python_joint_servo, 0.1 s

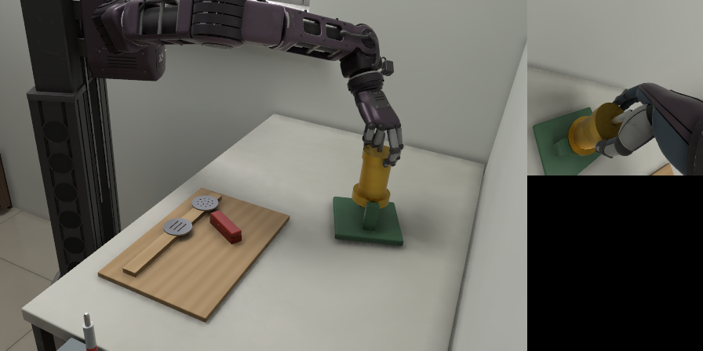R joints 113 47 -125 79 71 -79 98, 583 -376 162, 0 0 -100, 43 -90 0, 54, tips 12 7 104, 20 73 105, 5 73 105, -8 34 49, -18 34 44. Torso joints 588. Base. Camera 336 -1200 569, 4 87 -49, 100 -1 6
arm.servo_j([1.971, 0.827, -2.178, 1.379, 1.233, -1.374, 1.704])
arm.gripper.move(0.054)
arm.move_thumb(0.012, 0.007, 0.104)
arm.move_index(0.020, 0.073, 0.105)
arm.move_middle(0.005, 0.073, 0.105)
arm.move_ring(-0.008, 0.034, 0.049)
arm.move_little(-0.018, 0.034, 0.044)
torso.move(0.588)
base.move(0.000, 0.000, 0.000)

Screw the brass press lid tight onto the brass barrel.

arm.servo_j([1.972, 0.825, -2.177, 1.376, 1.236, -1.376, 1.701])
arm.gripper.move(0.038)
arm.move_thumb(0.015, 0.019, 0.104)
arm.move_index(0.019, 0.067, 0.105)
arm.move_middle(0.005, 0.067, 0.105)
arm.move_ring(-0.009, 0.035, 0.048)
arm.move_little(-0.017, 0.034, 0.044)
